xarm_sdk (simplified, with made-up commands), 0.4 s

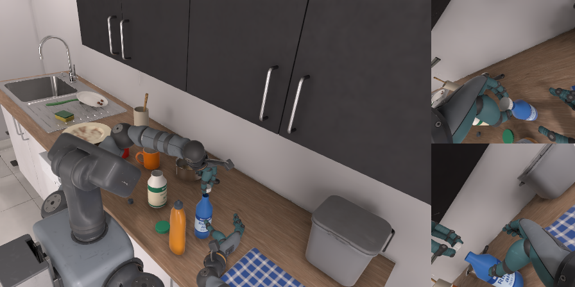R 456 -78 141, 49 87 -2, 87 -49 0, 90, tips 15 -5 124, 21 99 126, 4 99 125, -12 100 122, -28 99 105. L 464 10 230, 0 0 -100, -92 -40 0, 26, tips 15 -23 124, 24 -64 125, 7 -65 126, -10 -43 56, -22 -42 51. Camera -140 -519 872, 66 56 -51, 68 -73 9
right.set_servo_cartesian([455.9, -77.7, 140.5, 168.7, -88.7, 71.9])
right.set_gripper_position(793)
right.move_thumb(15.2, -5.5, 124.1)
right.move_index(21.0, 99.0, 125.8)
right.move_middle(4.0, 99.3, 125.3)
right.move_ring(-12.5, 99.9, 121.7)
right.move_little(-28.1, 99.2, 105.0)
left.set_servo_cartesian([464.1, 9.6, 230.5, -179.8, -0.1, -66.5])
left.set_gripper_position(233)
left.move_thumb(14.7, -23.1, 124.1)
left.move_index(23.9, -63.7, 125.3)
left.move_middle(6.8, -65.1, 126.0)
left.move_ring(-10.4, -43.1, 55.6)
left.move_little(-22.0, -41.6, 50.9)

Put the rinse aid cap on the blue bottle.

right.set_servo_cartesian([454.6, -77.0, 141.0, 166.2, -88.6, 74.4])
right.set_gripper_position(787)
right.move_thumb(15.2, -5.1, 124.9)
right.move_index(21.0, 99.0, 125.7)
right.move_middle(4.0, 99.7, 125.3)
right.move_ring(-12.5, 100.3, 121.7)
right.move_little(-28.1, 99.4, 105.4)
left.set_servo_cartesian([464.5, 10.3, 227.3, -180.1, 0.1, -66.5])
left.set_gripper_position(97)
left.move_thumb(16.4, -37.3, 121.1)
left.move_index(22.6, -56.4, 123.1)
left.move_middle(6.5, -58.3, 123.7)
left.move_ring(-10.7, -42.6, 55.8)
left.move_little(-21.6, -41.6, 51.0)
